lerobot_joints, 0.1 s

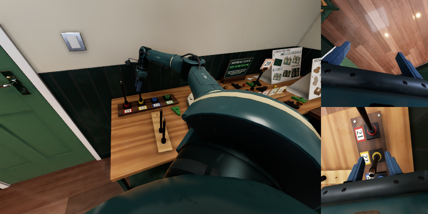R joints 90 57 -88 51 -73 82 -64, 570 -471 149, 19 29 -94, 83 -55 0, 48. L joints -30 79 55 122 95 -116 32, 291 439 220, 0 0 -100, -12 99 0, 110. Torso joints 364. Base. Head -53 40. Camera 81 -67 501, 46 -61 -64, -80 -60 0
{"right_j1.pos": 89.8, "right_j2.pos": 57.3, "right_j3.pos": -88.2, "right_j4.pos": 51.1, "right_j5.pos": -72.8, "right_j6.pos": 81.9, "right_j7.pos": -63.8, "right_grip.pos": 44, "left_j1.pos": -30.1, "left_j2.pos": 79.2, "left_j3.pos": 55.1, "left_j4.pos": 122.0, "left_j5.pos": 94.8, "left_j6.pos": -115.6, "left_j7.pos": 32.3, "left_grip.pos": 100, "t1.pos": 363.8, "forward.pos": 0.0, "left.pos": 0.0, "turn_left.pos": 0.0, "pan.pos": -53.0, "tilt.pos": 40.1}

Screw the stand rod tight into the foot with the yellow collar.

{"right_j1.pos": 79.3, "right_j2.pos": 62.3, "right_j3.pos": -80.0, "right_j4.pos": 49.1, "right_j5.pos": -56.6, "right_j6.pos": 75.3, "right_j7.pos": -75.9, "right_grip.pos": 44, "left_j1.pos": -30.1, "left_j2.pos": 79.3, "left_j3.pos": 55.1, "left_j4.pos": 121.9, "left_j5.pos": 94.8, "left_j6.pos": -115.5, "left_j7.pos": 32.3, "left_grip.pos": 100, "t1.pos": 363.7, "forward.pos": 0.0, "left.pos": 0.0, "turn_left.pos": 0.0, "pan.pos": -52.9, "tilt.pos": 40.1}
